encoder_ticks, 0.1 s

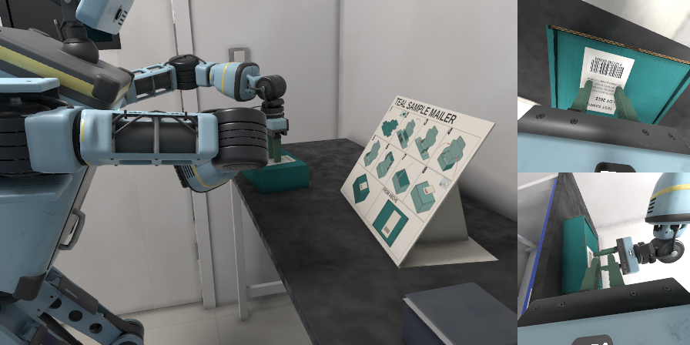R joints 115 5 -116 114 156 62 -157, 449 179 953, 62 79 -5, 2 4 100, 16. L joints 131 38 -109 86 -79 79 50, 580 242 912, 1 -1 -100, -10 99 -1, 41. Torso joints 386. Base. Camera 302 -916 1235, 18 94 -30, 98 -21 -5
3360,2110,732,3346,3827,2749,264,16,3538,2486,812,3022,1146,2949,2622,41,386,0,0,2048

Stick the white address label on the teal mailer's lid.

3360,2109,733,3352,3830,2755,261,50,3530,2484,810,3019,1144,2943,2620,40,386,0,0,2048
